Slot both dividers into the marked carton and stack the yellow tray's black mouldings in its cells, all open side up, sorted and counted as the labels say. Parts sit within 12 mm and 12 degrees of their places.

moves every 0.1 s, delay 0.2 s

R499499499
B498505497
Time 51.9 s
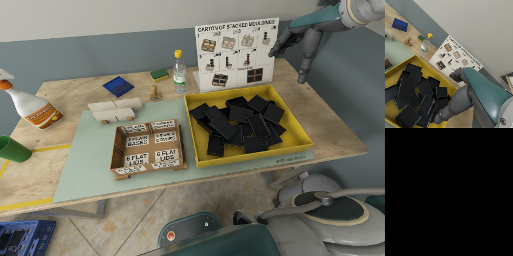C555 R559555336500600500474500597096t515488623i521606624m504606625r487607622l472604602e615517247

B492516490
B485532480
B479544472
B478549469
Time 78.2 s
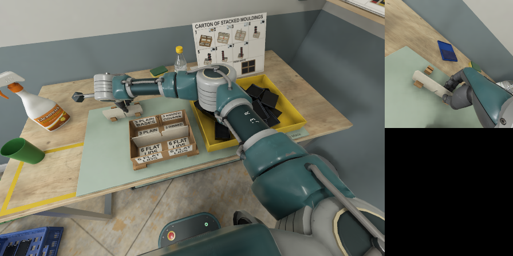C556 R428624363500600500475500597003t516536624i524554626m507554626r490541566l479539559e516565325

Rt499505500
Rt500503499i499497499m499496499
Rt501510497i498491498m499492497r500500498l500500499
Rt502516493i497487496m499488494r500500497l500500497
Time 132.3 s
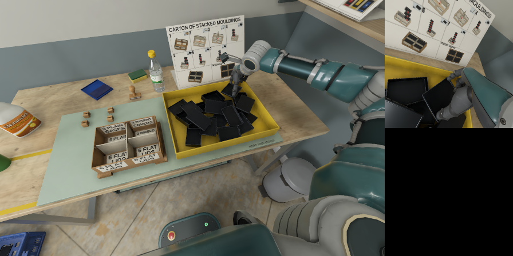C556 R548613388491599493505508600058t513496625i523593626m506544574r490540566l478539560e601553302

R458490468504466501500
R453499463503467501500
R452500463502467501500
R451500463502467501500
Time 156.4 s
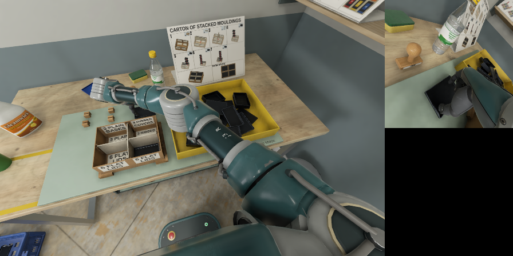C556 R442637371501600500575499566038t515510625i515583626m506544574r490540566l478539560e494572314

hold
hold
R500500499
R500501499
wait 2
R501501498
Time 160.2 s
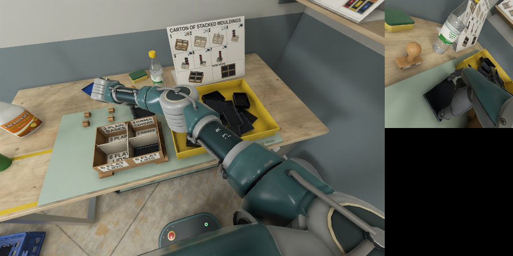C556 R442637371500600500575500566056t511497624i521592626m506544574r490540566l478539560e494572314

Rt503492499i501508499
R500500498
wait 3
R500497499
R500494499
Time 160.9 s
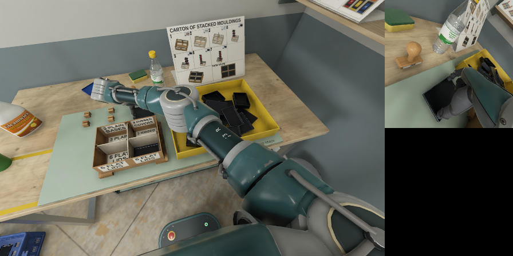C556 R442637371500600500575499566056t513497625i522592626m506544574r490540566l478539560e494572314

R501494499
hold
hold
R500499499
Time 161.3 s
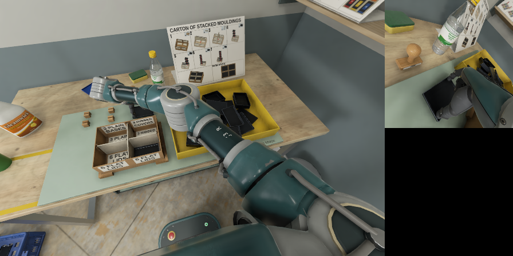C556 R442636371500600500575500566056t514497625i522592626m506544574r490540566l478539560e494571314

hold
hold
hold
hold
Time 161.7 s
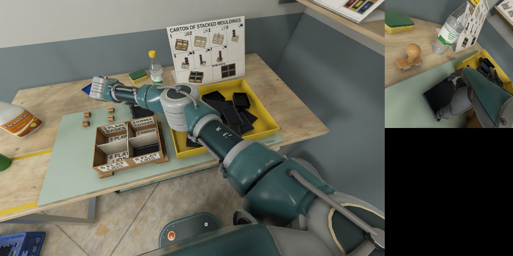C556 R442636371500600500575500566056t514497625i522592626m506544574r490540566l478539560e494571314

hold
R501483499500493500500
R501467499500485500500
R502459500500475500500
R500464499499468500500e540476521
R500466499499464500500e541477519
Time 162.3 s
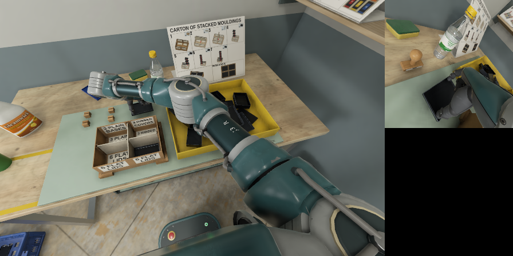C556 R442624371500600500556499583056t514497625i522592626m506544574r490540566l478539560e503566320

R499468497500463500500e538477516
R498472493500463500500
R497477488499463500500
R496485480499463500500
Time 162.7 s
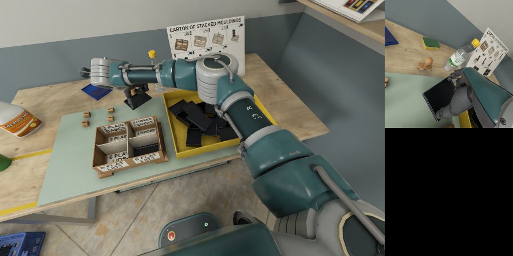C556 R441611369500600500508500600056t514497625i522592626m506544574r490540566l478539560e519556327

R494492474500463500500
R493497469500463500500e526498503
R492498467499463500500
R492500466499463500500
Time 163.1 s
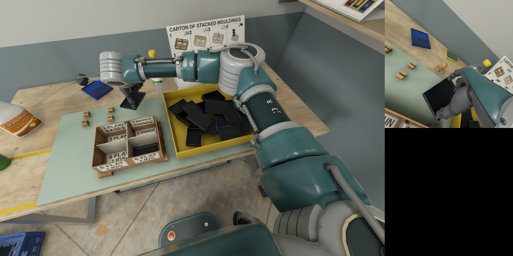C556 R439610359500600501457500590056t514497625i522592626m506544574r490540566l478539560e531556329

R492502465499463500500
R492500466500463500500
R491500466500463500500
R492501466499463500500
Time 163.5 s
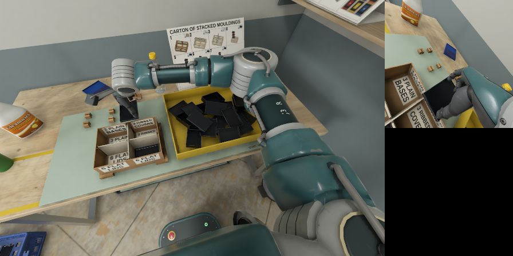C556 R436610345500600501418500557056t514497625i522592626m506544574r490540566l478539560e538557329

R492501465499463499500
R492500465499463499500
R491500465499463500500
R491500466499463500500
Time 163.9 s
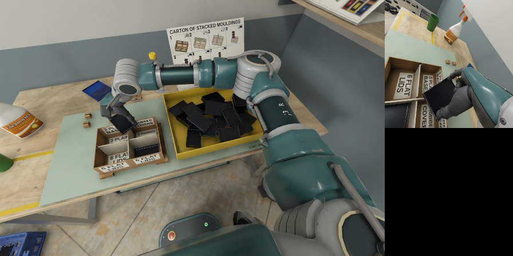C556 R433610333501600500401501516056t514497625i522592626m506544574r490540566l478539560e538559329

R492500466500463500500
R492500466500463500500
R492502466500463500500
R493507468500463499500
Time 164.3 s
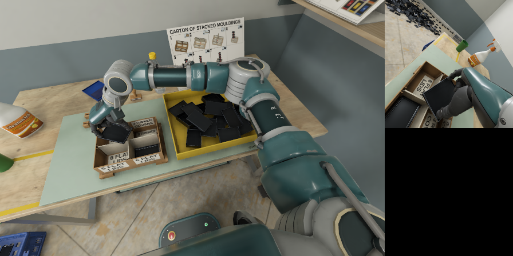C556 R430610320500600500406500465056t514497625i522592626m506544574r490540566l478539560e532564328

R494510473500466499500e471510495
R496508483499478500500
R498503493500491500500
hold
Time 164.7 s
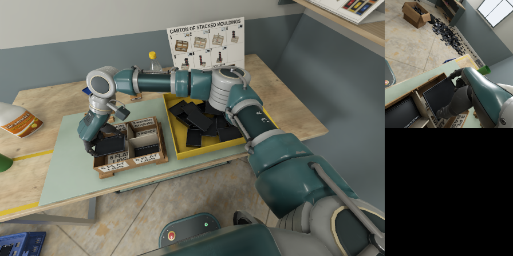C556 R428612310500600500430500428056t514497625i522592626m506544574r490540566l478539560e523566327

hold
hold
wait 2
R500501500
hold
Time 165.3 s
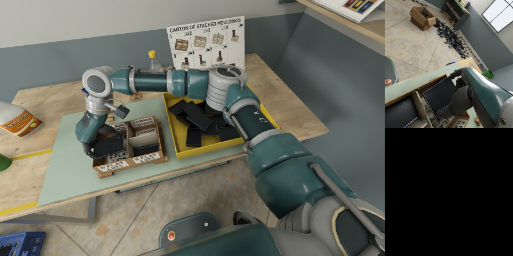C556 R428612310500600500431500427056t514497625i522592626m506544574r490540566l478539560e522566327

hold
hold
R500505495500503500500
R500512492500506500500
R500521493500506500500
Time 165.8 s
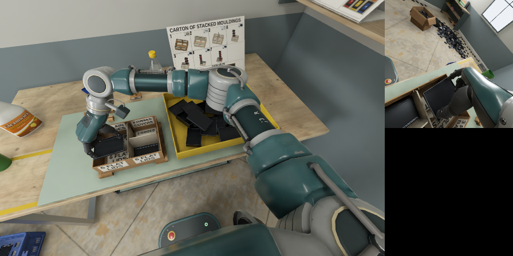C556 R428613310500600500430500428056t514497625i522592626m506544574r490540566l478539560e522567327

R500526496
R500530498
R500531499
R500531499e498515496
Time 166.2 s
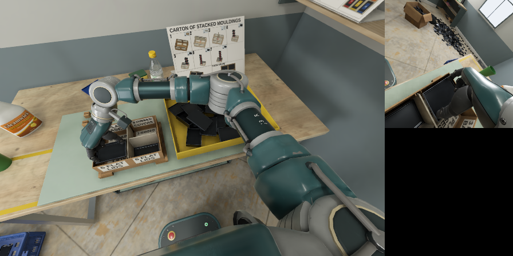C556 R428621308500600500426500432056t514497625i522592626m506544574r490540566l478539560e524572326

R500529499e498513496
R499521499
R499513498
R499507499t501497499i500507499
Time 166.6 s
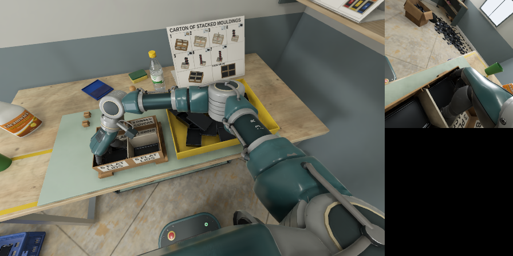C556 R428633308500600500426500432056t514497625i522592626m506544574r490540566l479539559e523578324

Rt501495499i500508499
Rt501493498
Rt500491498i500508498
Rt499490497
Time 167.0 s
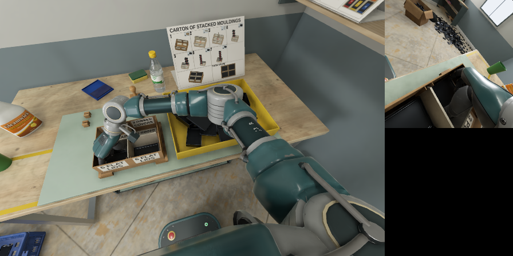C556 R428635308500600500427500432056t515498625i521593626m506544574r490540566l479539560e523579324

R500500500t500503500i494495500
Rt500509500i494494500
Rt500512500i495493500
R500499499t500510500
Rt500503500i500496500
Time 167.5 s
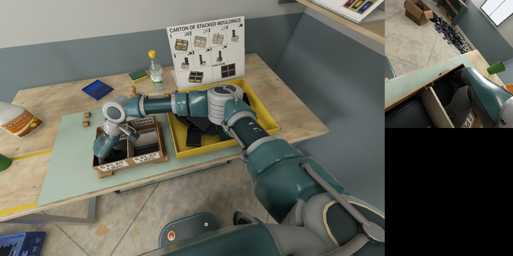C556 R428635308500600500426500432046t515505625i516588626m506544574r490540566l479539560e523579324

Rt500503500i500496500
Rt500503500i500496500m500500499r500500499
Rt500511499i500489499m500500497r500500497l500500498
Rt501518498i501482498l501500497
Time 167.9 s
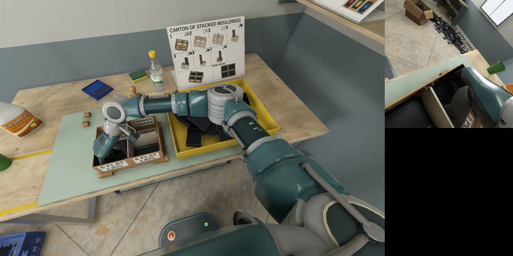C556 R428635308500600500426500432037t515511625i515582625m506544574r490540566l479539560e523579324

Rt500499500i500502500m500500501r500500501l500499500
Rr500500502
Rl500500502
R500495499
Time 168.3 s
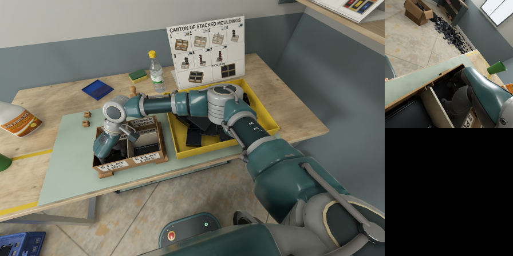C556 R428635308500600500426500432030t515516624i515579625m506544574r490540566l479539559e523579324

R500488500l500500501
R499476500t500499500
R499463499500499501500
R502453500500498502500e504476507
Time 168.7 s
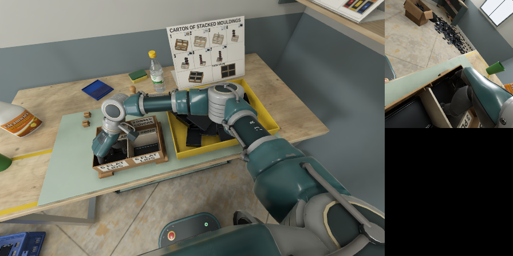C556 R428629308500600500426500432037t515511625i515582625m506544574r490540566l479539560e524577325

R507449503501497503500
R509459504l500500499
R506479502500499501500
hold
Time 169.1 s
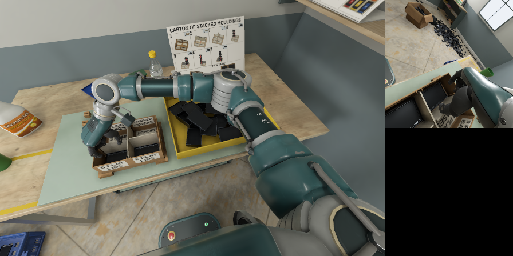C556 R430612310496600501429498430037t515511625i515582625m506544574r490540566l479539560e527567327

R499500499
hold
hold
hold
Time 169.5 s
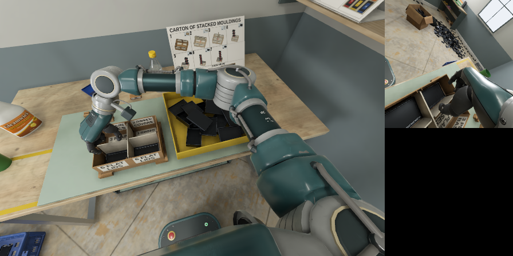C556 R431611310496600501429498430037t515511625i515582625m506544574r490540566l478539559e527567328

hold
R499500498
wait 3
R518497510501498502500t500494500i500506500
R537494521501497503500t500489500i500511500
R550495529501497504500t500484500i500516500e550502502
R550498527500497504500e548502499
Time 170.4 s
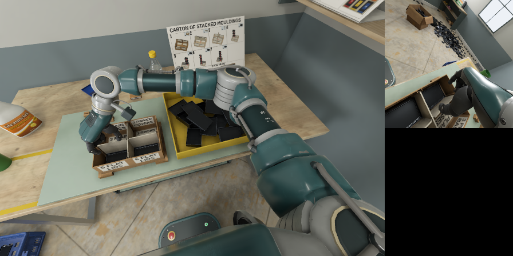C556 R437610314494600502430497428045t515506625i515588625m506544574r490540566l478539559e535568328

R549500527501497503500
R548501527501496503500
R548500528501496503500
R549500528500497503500e540502490
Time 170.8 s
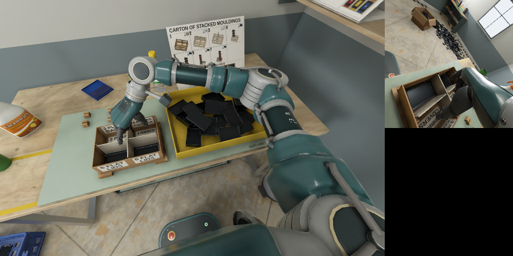C556 R457609325488599503434494425062t515494625i515600625m506544574r490540566l478539559e553569327

R549500527501497502500e538499489
R549501527501497502500e533499489
R548500527501497503500e531499488
R548500528501497503500
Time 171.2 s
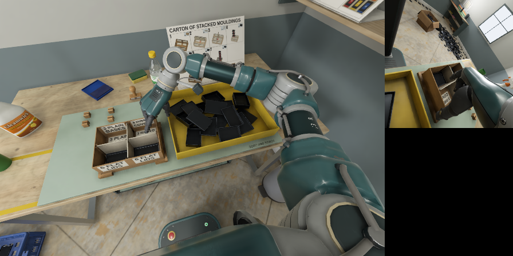C556 R474609335484599503437492423062t515494625i515600625m506544574r490540566l478539559e569569322

R548500527501497503500
R546501526501497503500
R542506523501497502500
R534510519501497502500
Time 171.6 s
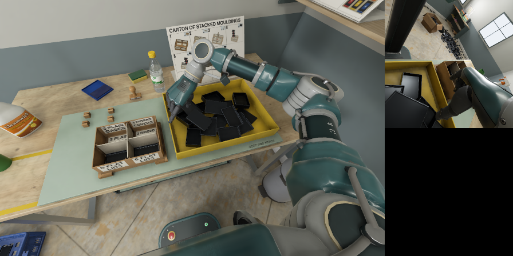C556 R493609346478598504441490420062t515494625i515600625m506544574r490540566l478539559e579570317

R520508510
R507503503
hold
hold
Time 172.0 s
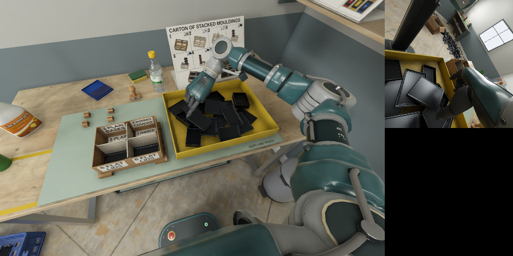C556 R505612353475597504444489418062t515494625i515600625m506544574r490540566l478539559e582571315

hold
R496511500501501499500e497500502
R492522501502501498500
R491527501502501498500
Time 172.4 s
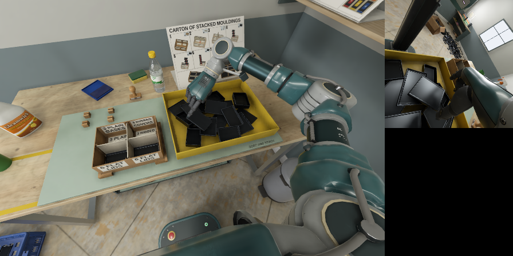C556 R505614353476597505443490418062t515494625i515600625m506544574r490540566l478539559e582571316

R492525501
R495520500501500499500
R496513499
R498506499
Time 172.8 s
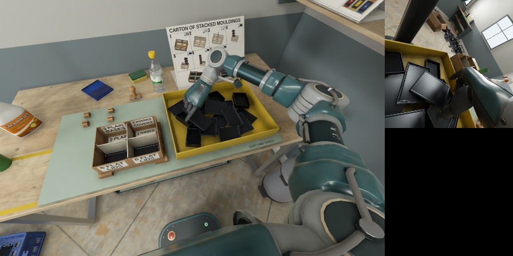C556 R502624354478597506442492419062t515494625i515600625m506544574r490540566l478539559e579574316

hold
hold
hold
Rt500505500i500494500
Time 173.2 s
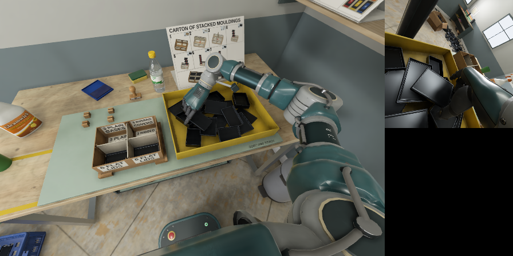C556 R501626354478597507442493419061t515495625i515598626m506544574r490540566l478539559e578575316

Rt500510500i500488500
Rt500511500i500489500
Rt500510500i500489500
Rt500510500i500490500
Rt500499500i500499500
Rt500504500i500496500m500500499r500500499
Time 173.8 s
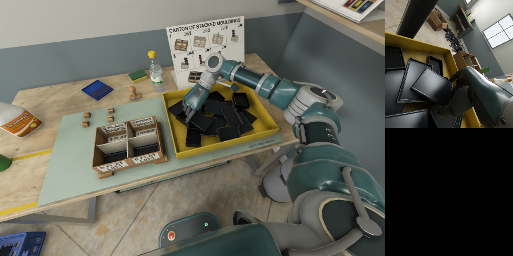C556 R501626354478597507442493419045t515505625i515587626m506544574r490540566l478539559e578575316

Rt500510500i501491500m500500497r500500497l501500497
Rt500514500i501488500
Rm500500497r500500497
Rt501513499i501487499m500500497r500500497l501501497
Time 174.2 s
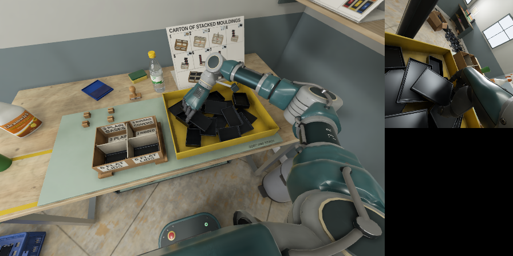C556 R501625354478597507442493419044t515506625i515586626m506544572r490540564l479539558e578575316

Rm500500497r500500497
Rm500500497r500500497
Rm500500497r500500497l500500498
hold
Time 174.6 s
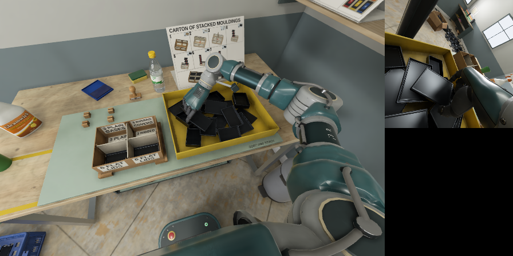C556 R501625354478597507442493419044t515506624i515586625m506544568r490540560l479540554e578575316

R500498499m500500497r500501497l500500498
R502490498
R503481499500501500500m500500497l500501499
R498474502499507498500
R493472505498513495500m500501498r499501499l500501499
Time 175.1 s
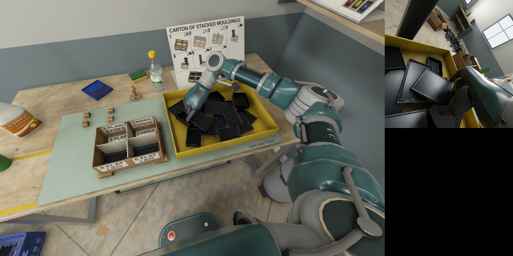C556 R502622354478597507442493419044t515506624i515585625m506544564r491540557l479540552e579574316

R489479508498520493500e499486504
R490488510498525492500e500488503
R491494511499528491500r500502499l500501500e502489501
R491495511501528491500
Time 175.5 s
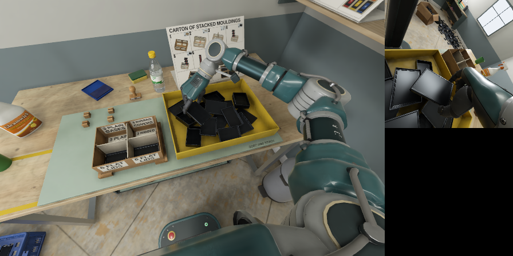C556 R499614358491599508420497440044t515506624i515585625m506545562r490541556l478541551e579569317

R490496511502528491500
R490496510503528492500
R491496510504528492500
R491495511505528492500
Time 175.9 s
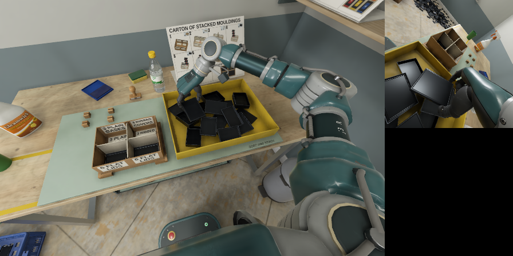C556 R496613363507599510404509475044t515506624i515585625m506545562r490543556l478542551e579565318

R490495511506528492500
R490495511507528493500e491487506
R491496510508528493500e488487507
R491496510509527493500e485487508
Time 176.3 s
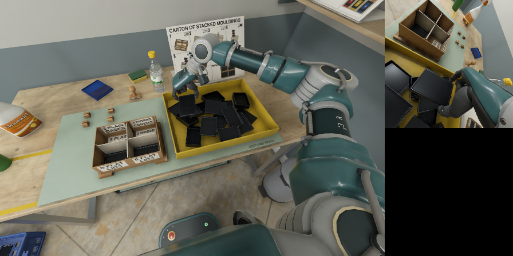C556 R494611367520597512402519510044t515506624i515585625m506545562r490543556l478542551e576560320

R491496510511527492500
R490496510512526492500
R490496510513526493500
R490496510513526493500
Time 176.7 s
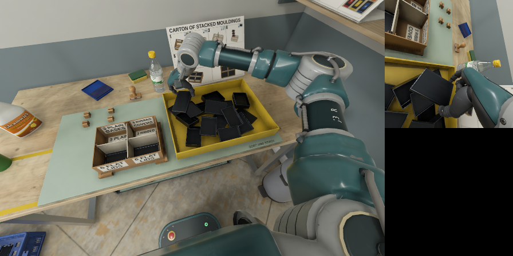C556 R491610373537592514418525551044t516506624i515585625m506545562r490543556l478542551e569556324

R491496510514525493500
R491496510515525493500
R491497510516524493500
R490497510517523493500e461498508
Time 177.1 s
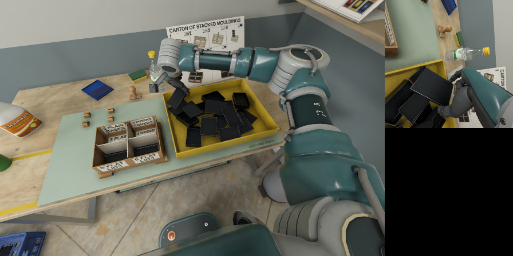C556 R488608377551585515444519581044t516506624i515585625m506545562r490543556l478542551e557554327

R489501510518522493500
R489507508517521494500
R490517504512514496500
R491521500506506497500
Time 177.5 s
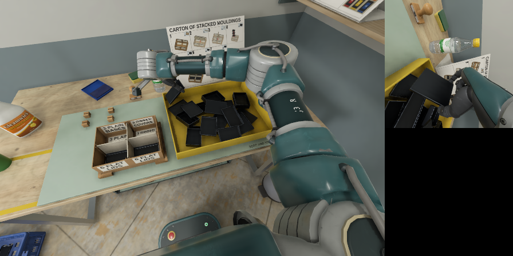C556 R485609382563576516472503596044t516506624i515585625m506545562r490543556l478542551e541555329

R487512496502502499500
R480498493
R474488491e478494498
R473486491
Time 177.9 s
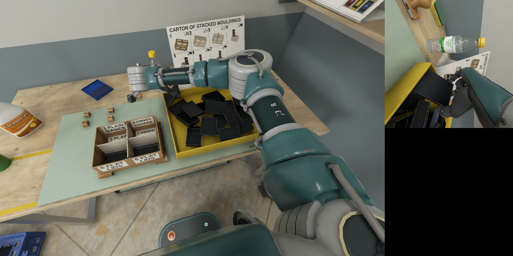C556 R479613381565574516475500597044t515506624i515586625m506545562r490543556l478542551e533559329

R472487491
R471491491
R470495491
R470500490
